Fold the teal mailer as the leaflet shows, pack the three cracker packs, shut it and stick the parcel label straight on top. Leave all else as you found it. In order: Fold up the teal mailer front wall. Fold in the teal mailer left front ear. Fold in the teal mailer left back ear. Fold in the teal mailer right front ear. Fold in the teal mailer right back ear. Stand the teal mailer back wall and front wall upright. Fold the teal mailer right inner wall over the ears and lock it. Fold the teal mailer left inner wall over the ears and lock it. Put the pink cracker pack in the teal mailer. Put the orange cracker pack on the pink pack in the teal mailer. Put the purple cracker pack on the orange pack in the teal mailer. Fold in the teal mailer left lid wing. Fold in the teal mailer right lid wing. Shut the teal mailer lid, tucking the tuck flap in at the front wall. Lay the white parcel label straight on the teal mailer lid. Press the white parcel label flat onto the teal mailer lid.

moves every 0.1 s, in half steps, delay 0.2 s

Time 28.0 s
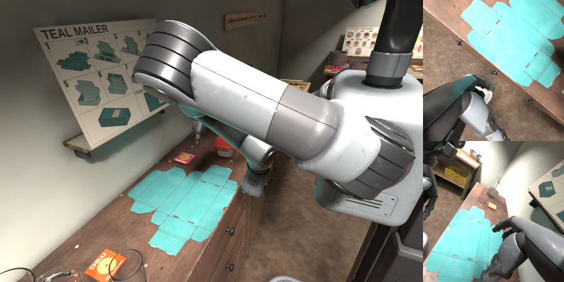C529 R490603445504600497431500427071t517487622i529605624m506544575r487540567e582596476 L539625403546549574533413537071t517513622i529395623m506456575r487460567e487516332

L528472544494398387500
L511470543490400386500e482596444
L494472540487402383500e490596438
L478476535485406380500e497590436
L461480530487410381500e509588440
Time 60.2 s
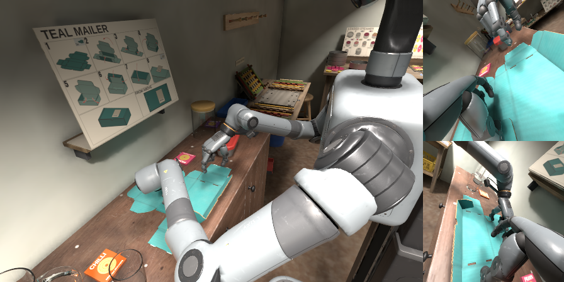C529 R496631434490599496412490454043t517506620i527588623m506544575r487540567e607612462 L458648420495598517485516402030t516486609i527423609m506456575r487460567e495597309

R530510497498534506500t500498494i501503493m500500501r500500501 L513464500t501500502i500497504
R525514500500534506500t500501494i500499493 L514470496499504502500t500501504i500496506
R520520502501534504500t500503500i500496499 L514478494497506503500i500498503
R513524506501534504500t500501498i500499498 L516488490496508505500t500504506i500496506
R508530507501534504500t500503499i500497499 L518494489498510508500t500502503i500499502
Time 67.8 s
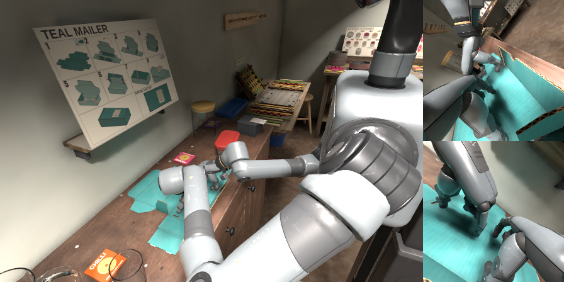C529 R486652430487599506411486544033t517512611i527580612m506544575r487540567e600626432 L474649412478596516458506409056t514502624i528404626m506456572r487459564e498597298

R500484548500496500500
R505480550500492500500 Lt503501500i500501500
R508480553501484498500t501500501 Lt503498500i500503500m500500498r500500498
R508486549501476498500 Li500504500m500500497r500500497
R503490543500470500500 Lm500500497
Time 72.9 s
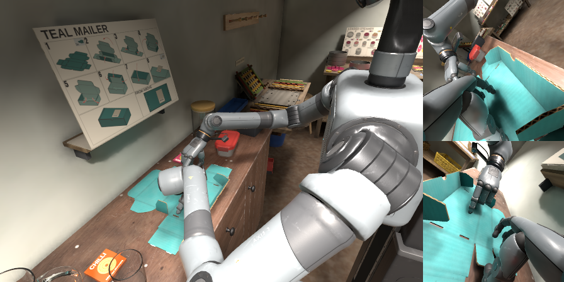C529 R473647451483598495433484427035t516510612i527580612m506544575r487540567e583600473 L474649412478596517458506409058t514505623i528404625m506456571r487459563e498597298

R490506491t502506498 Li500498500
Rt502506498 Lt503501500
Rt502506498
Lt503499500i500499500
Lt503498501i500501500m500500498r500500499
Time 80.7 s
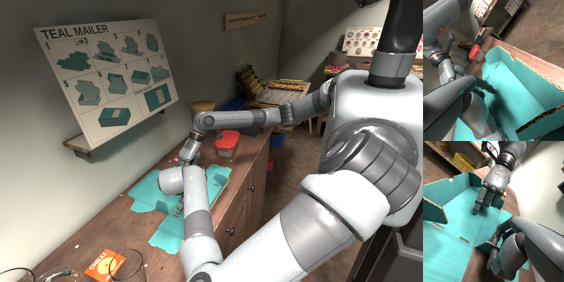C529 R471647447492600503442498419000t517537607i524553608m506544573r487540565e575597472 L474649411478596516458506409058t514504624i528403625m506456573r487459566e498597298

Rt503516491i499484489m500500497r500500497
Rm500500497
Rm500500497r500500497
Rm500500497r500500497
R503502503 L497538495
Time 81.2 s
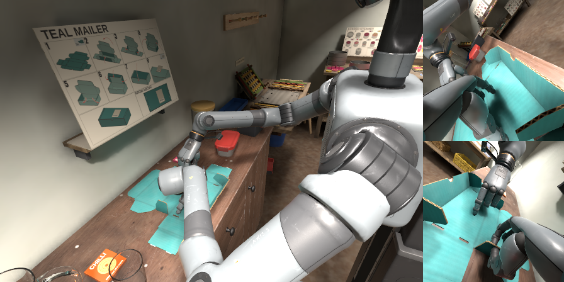C529 R471647447492600503442498419000t517539606i525553608m506544570r487541562e575597472 L474649411478596516458506409058t514504624i528403625m506456573r487459566e498597298

R513494498m500500497r500501498
R521490494
R526492491502500501500
R528494490503498505500i499483487m500501498r500501499
R527496488504498508500
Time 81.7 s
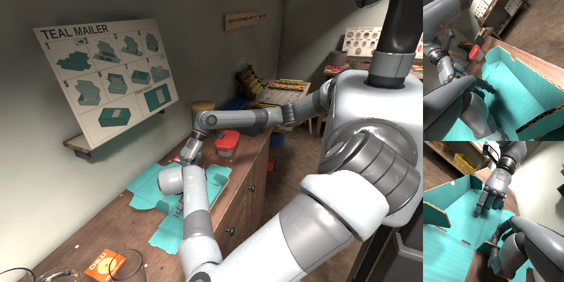C529 R473645446492600504442498419000t517540606i525553609m506544565r487541558e577597473 L474649411478596516458506409058t514504624i528403625m506456573r487459566e498597298

R528500486505500510500
R530504484507500511500
R530510484505500510500
R528516486505498510500
R525520487505498510500
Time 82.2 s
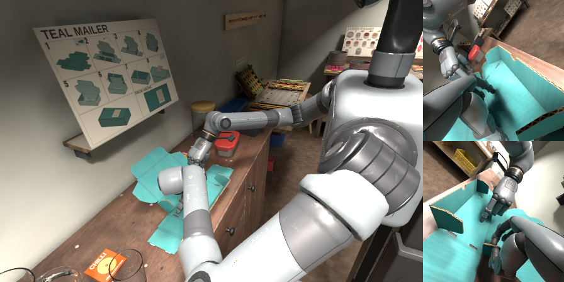C529 R480644444484598508442497419000t516540606i525553609m506545563r486542557e588599475 L474650412479596516458506410058t513504624i528402625m506456573r487459566e497597298

R523524488505498510500t505514492i499482486
R518522491
R508518496502500501500
hold
R500510500
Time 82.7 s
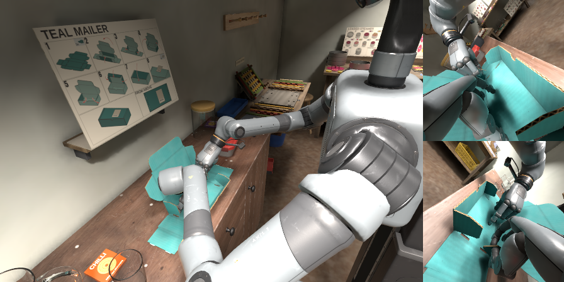C529 R487647440473595513443494418000t517540606i525553609m506545563r486542557e598602474 L474650412478596516458506410058t513504624i528402625m506456573r487459566e497597298

R500510500
L496522492
L497500491492496498500m500500501
L504468489494494494500t503504500i500499500r500501501
L511434487494492492500t502502500i500501500m500500501
L519424479493488487500t500503499i500498500
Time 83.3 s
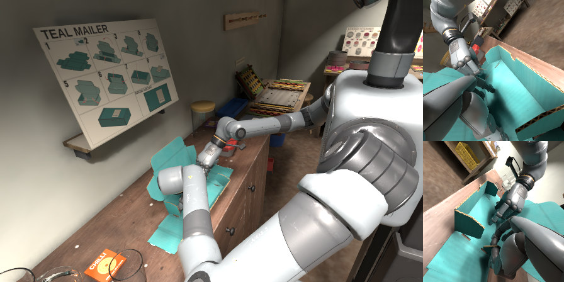C529 R487647440472595513442494419000t517540606i524553609m506545563r486542557e598602474 L474649411479597514459504409060t515505624i528400625m506456574r487459566e497596298

L521430473491482481500t501500500i500499500
L518444470491478476500t500503499i500497500
L510460469493476475500t500500501i500499500
L501476469498476474500t500502500i500498500
Rt505514494i499482486 L494486471500474475500t500499500i500501500
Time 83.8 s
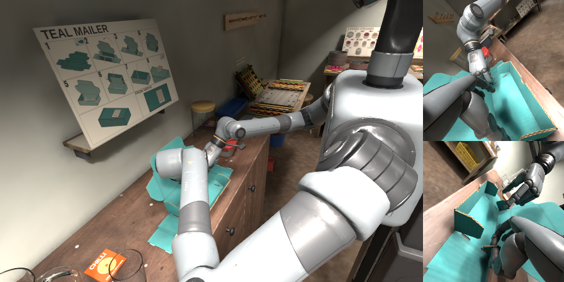C529 R487647440472595513442494418000t517539606i524553609m506545563r486542557e598602474 L478633405490599507470503405063t517508623i529400625m506456575r487460567e496590292

L489492474498474474500t500502500i500498500
L489494474499474477500t500501500i500501500
R503512499 L489494474499472477500t500503499i500498499
R505514497 L489494474499472477500t500501500i500501500
R507518498500500500500 L489496474499474477500t500502499i500495498
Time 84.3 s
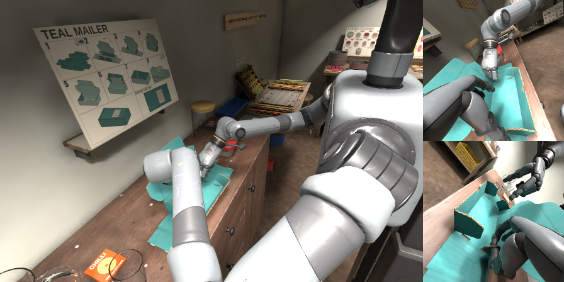C529 R486647440472595513442494418000t517539606i524553608m506545563r486542557e598602474 L478628396512599504494505400066t517509623i529397624m506456575r487460567e498589285

R507518498 L488496473499474477500t500498501i500497499
R509518499502500501500 L488496473501474477500t500501500i501493498
R507518498 L489498474503474478500t500501500
R506520500 L489500476505472478500
R504522501 L488504477509472480500
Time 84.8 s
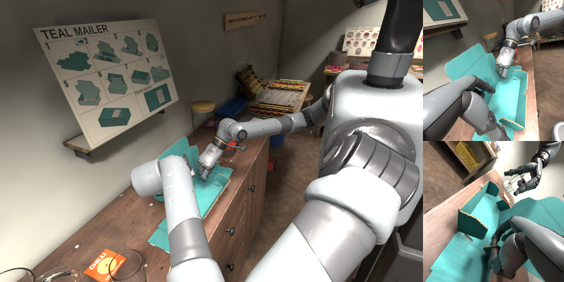C529 R488648440471595513442494418000t517539606i524552608m506545563r486542557e600602473 L476626388534593510523503403066t517510623i528400625m506456575r487460567e502587278

R502524501501500498500 L488508479510472482500
R501524503 L489510482512472483500
R501526504 L488510484514472483500
L486512483514472483500
Rt503517490i499485489 L487512481512472483500
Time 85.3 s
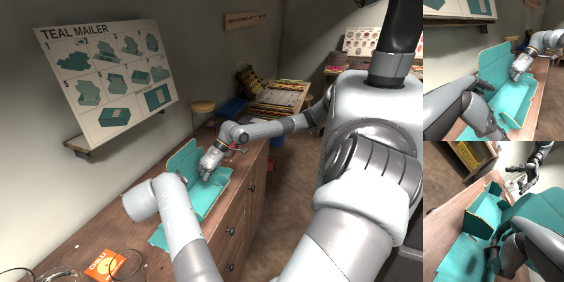C529 R488650439470594514443494418000t518538607i524552608m506545562r486542557e601603473 L474626382546584528548503412070t517512622i529395624m506456575r487460567e510588271

L487512481512470483500
L488512484512470483500
L488514484514472483500
L490514486513472485500
L491516489513472485500
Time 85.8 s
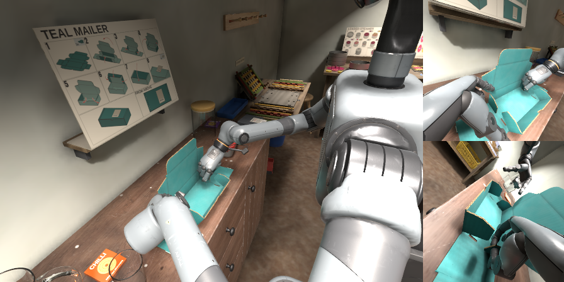C529 R488650439470594514443494418000t517538606i524552608m506546562r486542557e601603473 L471628377548571551571503429070t517512622i529395624m506456575r487460567e520590265

L494520492514472488500
L497526497516472488500
L497528501518472491500
L501532504518472495500
L503530505516474497500
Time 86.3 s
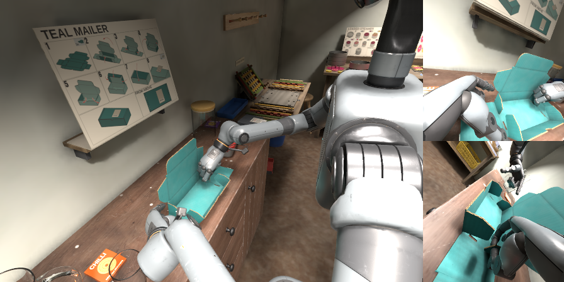C529 R488650439470594514443494418000t517538606i524552608m506546562r486542557e601603473 L469632375540557572587501451070t517512622i529395624m506456575r487460567e530594262

L503524505514480496500
L501516504509486499500
hold
L497504503
hold
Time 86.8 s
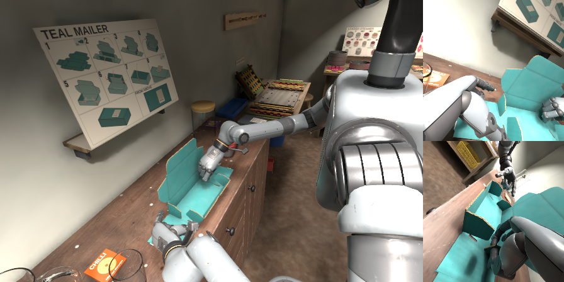C529 R488650439470594514443494418000t517538606i524552608m506546562r486542557e601603473 L469637376525544586595504471070t517512622i529395624m506456575r487460567e543603264

hold
hold
hold
L499500504
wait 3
Lt500502499i500498499m500500501
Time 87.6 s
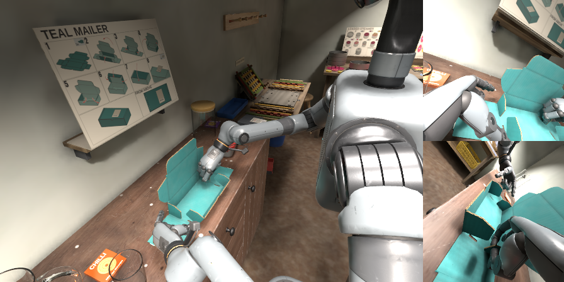C529 R488650439470594514443494418000t517538606i524552608m506546562r486542557e601603473 L470637376524544586596504471070t517512622i529395624m506456575r487460567e543603265

Lt500508497i501491496m500494515r500499507
Lt500516492i502482490m500469536r500487531
Lt500519488i502478485m500440537r496448547
Lt500517487m500427519r493420532
Li501490490m500439498r493423505
Li501495494m500467491r496455489
Lm500487494r498482491
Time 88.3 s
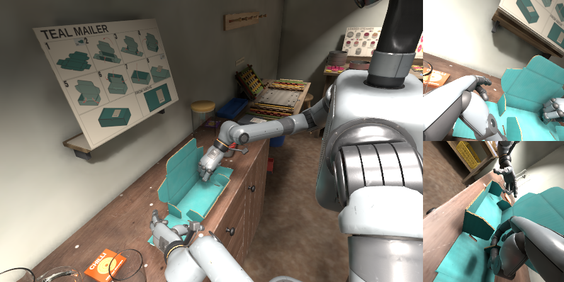C529 R488650439470594514443494418000t517538606i524552608m506546562r486542557e601603473 L470637376524544586596504471096t516530613i531377614m506416615r485433610e543603265

Lt500499501i500501501m500499500r500497499
L497504501i500501501m500500501r500502502
L499506502503498499500t500494505i500504503m500502502r501505505
L500508500503496499500t500495503i499505504m500505504
L500510500503496499500t500496503i499505504m500505504r500504504
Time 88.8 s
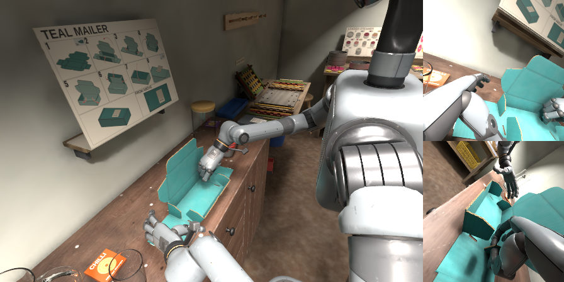C529 R488650439470594514443494418000t517538606i524552608m506546562r486542557e601603473 L470637376524544586596504471096t516536607i532371608m506370609r480371606e543603265

L500510500503496499500t500497504i500504504m500505504r501505504
L500510500503496499500t500496505i499505504m500505504r501506504
L499508502504496499500t500496504i499505504m500505504r501506504
L501508503504496499500t500496502i499506504m500505504r501505504
L509512511502492501500t500497501i499505503m500505503
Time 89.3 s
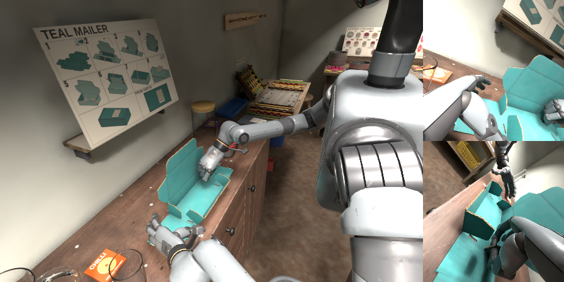C529 R488650439470594514443494418000t517538606i524552608m506546562r486542557e601603473 L470639375521541588597504475096t517529614i531378613m506377614r481379612e546604265

L518514522502484501500m500504503r500502501
L522514536501480498500
L520510548501480498500t500499500i500501501m500501501
L508508549500486500500t500499500i500499500m500501500
L493508542t500497502i500502501m500502500
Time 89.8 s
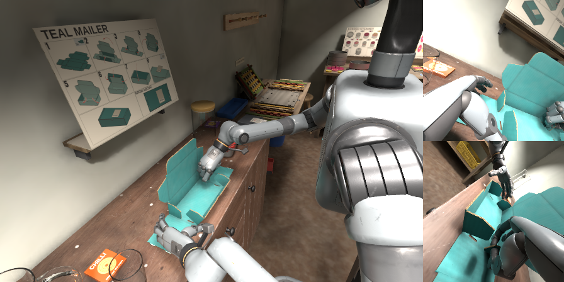C529 R488650439470594514443494418000t517538606i524552608m506546562r486542557e601603473 L473641379511539591599504486096t517524617i530385617m506383619r481384616e561614276

L481508534500502500500t500498500i500501500m500500499
L475506526500508500500m500499500
L476508522498514499500i500499500
L481510521498520499500
L487510521498526499500
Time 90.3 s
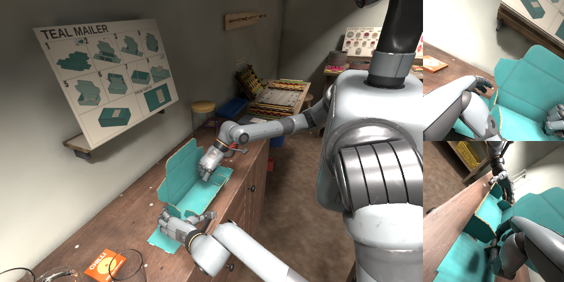C529 R488650439470594514443494418000t517538606i524552608m506546562r486542557e601603473 L472642389508539592599505490096t517522617i530386618m506384619r481384616e564621289

L490506518497530501500
L491506514497530501500
L492506512498526499500
L493502508498518499500
Lt499501500i500502501m500501501e471482493
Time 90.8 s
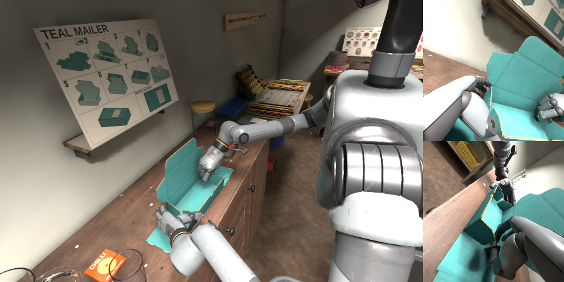C529 R488650439470594514443494418000t517538606i524552608m506546562r486542557e601603473 L471644394530540587594505465096t517521617i530384618m506384619r481384616e537612277

Lt499500500m500501500r501505504
L497502503t500494502i500505502m500503500r501506504
Lt500493503m500502500
L496502505t500493503i500505502r500502501
Lt500494503i500505502m500501501r500502501
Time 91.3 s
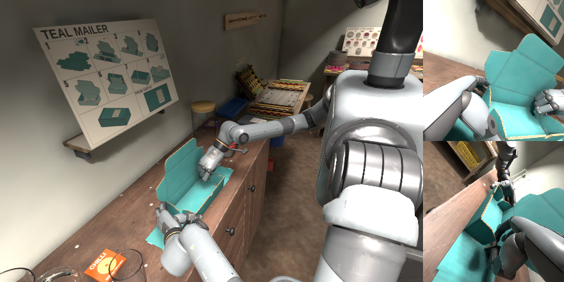C529 R488650439470594514442494418000t517538606i524552608m506546562r486542557e601603473 L471644395537540584590505458096t517522617i530384618m506385620r481386617e528607275

Lt500493502r500503501
L498502506t500493502i500505502
Lt500492503i500506503m500502501r500503501
Lt500492503i500506503
Lt500491503i500507503m500503501
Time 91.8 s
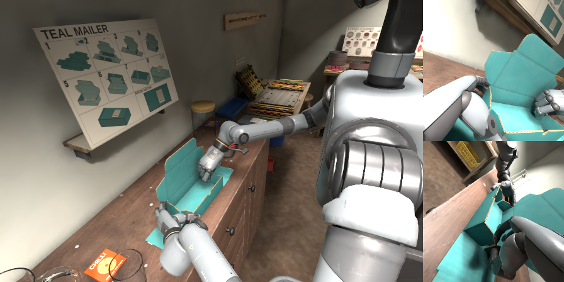C529 R488650439470594514442494418000t517538606i524552608m506546562r486542557e601603473 L470644395537540584590505458096t517517619i530387619m506387620r482389619e528607275

Lt500488503i500509503m500503501
Lt500487503m500504501r500502501
Lt500487503i500510503r500503501
R501518504 Lt500486503i500510504m500504501r500503501
R501508504t503516491i499486490 Lt500486503i500511504m500505501r500504501
R501506503t501508497i499493496m500500501 Lt500484503i500511504r500504501
R501506503t500499500i500500499 Li500512504m500506501r499504501
Ri500501500 Lt500482504i500513505r499503501
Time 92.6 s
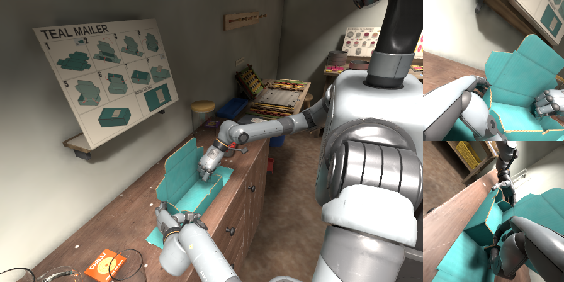C529 R488650439471595514442494418000t517538607i524552608m506545562r486542557e601603473 L470644395537540584590505458096t517515620i530388620m506389621r482390620e528607275

Rt500498500i500502500 Lt500482504i500513505m500506502r499503501
Lt500481504i500514505m500507502r499503501
R500504500t500499500i500502500 Lt500479504i500515504r499503501
Ri500501500 Lt500478504i500515504r499503501
Ri500500499 Lt500477504i500515504m500507501r499503501
Rt501495501i501505500m500500502r500499502 Lt500476504i500515505m500508501r499504501
Rt501493501i501506501m500498507r500499505 L500502500t500475504i500516505r499504501
Rm500498511r500499505 Li500517505m500509502r499504501
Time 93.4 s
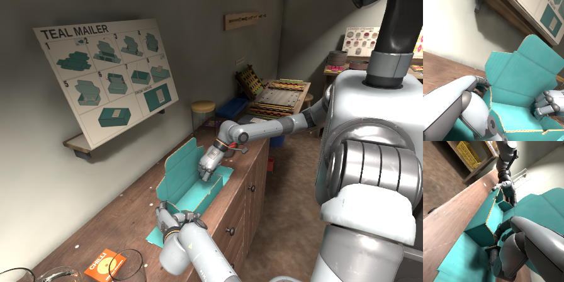C529 R489650439471595514443495418000t517535607i525555608m506546562r486542557e601603473 L470644395537540584590505457096t517514620i530389620m506389622r482390620e528607275

Rt500499500i500502501m500497511r500499506 Li500518506r499504501
Rt500498500i501505500m500500512r500499505 Lt500478503i500517505r499504501
Rm500502511 Lt500479503i500517505r499504501
Rm500503511r500500502 Lt500481503i500517505r499504501
Lt499482503i500517505r499503501
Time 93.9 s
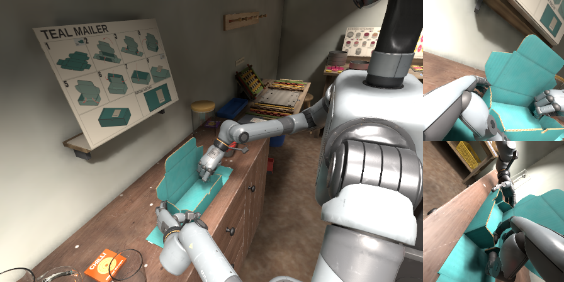C529 R489650439471595514443494418005t518529608i525561609m506542570r487541563e601603473 L470644395537541584590505457096t517513621i530387620m506388622r482390619e528607275

R496502501t500499500m500504509r500500501 Li500517505r499503501
R496484501i500501500m500504509 Li500516505r499503501
R498466506499500497500t500499500 Lt499482503i500516505r499503501
R502454513495502496500m500500499 Li500516505r498503501
R509452526488504492500t500498500i500501500m500498494 Li500516505r498503501
